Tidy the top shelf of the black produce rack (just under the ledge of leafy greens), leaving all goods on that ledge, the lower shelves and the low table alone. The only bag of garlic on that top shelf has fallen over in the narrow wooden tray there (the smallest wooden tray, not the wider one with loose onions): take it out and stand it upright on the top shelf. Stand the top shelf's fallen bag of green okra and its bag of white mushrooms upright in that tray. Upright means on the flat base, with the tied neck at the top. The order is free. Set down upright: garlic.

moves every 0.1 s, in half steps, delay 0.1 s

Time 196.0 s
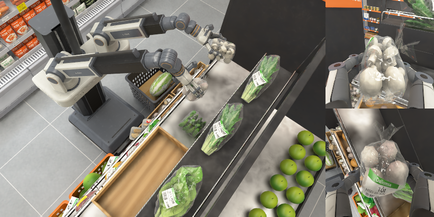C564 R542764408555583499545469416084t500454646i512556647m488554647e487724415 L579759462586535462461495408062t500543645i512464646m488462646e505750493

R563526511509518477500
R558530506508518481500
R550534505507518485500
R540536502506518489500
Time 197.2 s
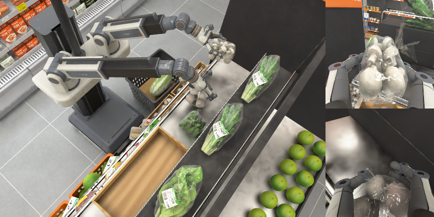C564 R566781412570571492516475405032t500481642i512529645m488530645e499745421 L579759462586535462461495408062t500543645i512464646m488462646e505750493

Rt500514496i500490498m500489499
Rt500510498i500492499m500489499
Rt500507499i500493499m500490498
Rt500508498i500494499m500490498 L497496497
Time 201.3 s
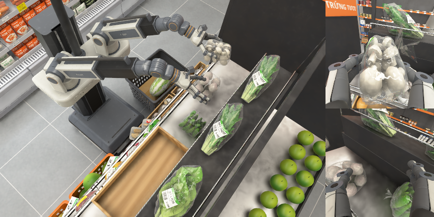C564 R549757399589543484496472404125t500428645i512571647m488571646e473740416 L569750452586526456456494411062t500543645i512464646m488462646e496747487

R389520433493510513500 L429460419493516496500
R389524433492510517500 L427468413494520499500
R389524435494510519500 L425476408495520503500
R389524435494510519500 L425482408497520505500
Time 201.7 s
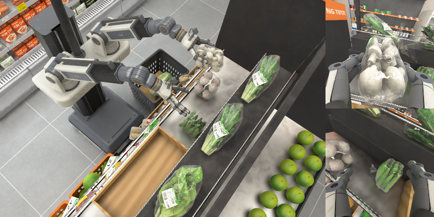C564 R528761385584549476492468406125t500428645i512571647m488571646e456742409 L555742436581521446446491416062t500543645i512464646m488462646e488743480

R391524436492510519500 L424486406499520506500
R391526436492510519500 L426490405501522506500
R391526438492512519500 L428496405500522508500
R389526437494512519500 L428496405500522508500
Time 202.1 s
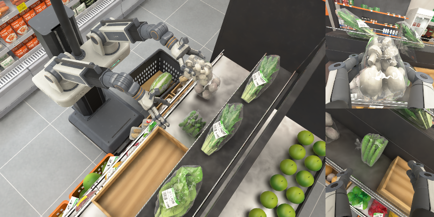C564 R506767371575558468490462408125t500428645i512571647m488571646e441743403 L541740416572523435436488424062t500543645i512464646m488462646e481740469

R389526437494510519500 L428498405501520506500
R391524438494510519500 L429500403501520506500
R391524438492512519500 L431502403501520506500
R390524440494512519500 L433504402501520504500
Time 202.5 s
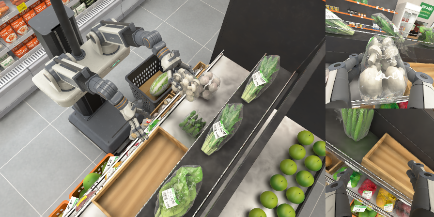C564 R484773358565565460489457411125t500428645i512571647m488571646e427745397 L526740396561527426427485434062t500543645i512464646m488462646e475738457

R388524439494512519500 L437506401502518502500
R388522439493512521500 L440508399500516500500
R390522440493512521500 L442510400500516500500
R390522440494512519500 L442512398500514498500
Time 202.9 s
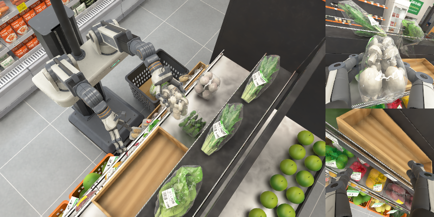C564 R461778345552571452488451414125t500428645i512571647m488571646e415747391 L514742376551529419419484443062t500543645i512464646m488462646e471738443

R388522439494512519500 L444512396501514496500
R388522441494512519500 L445514394499512496500
R390520442494512519500 L446516397499510496500
R393518444494512517500 L448516397497510495500
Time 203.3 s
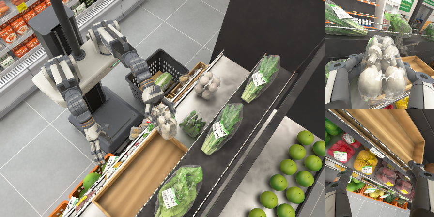C564 R439783332539574446488446417125t500428645i512571647m488571646e404749384 L503746354544528415414486451062t500543645i512464646m488462646e466740426

R397516447496512518500 L448518397495510495500
R408514454497510516500 L450520397495508495500
R420512461495510513500 L451524402495508495500
R437510468496508509500 L454528408497508495500
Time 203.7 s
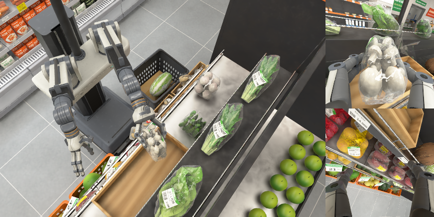C564 R418787320526577441489442419125t500428645i512571647m488571646e394752377 L492750332540525412411488456062t500543645i512464646m488462646e460745408

R450506477496506507500 L458530417497506495500
R468502485499504506500 L462534429501506496500
R484500497 L466538440504506499500
L472540451508506500500
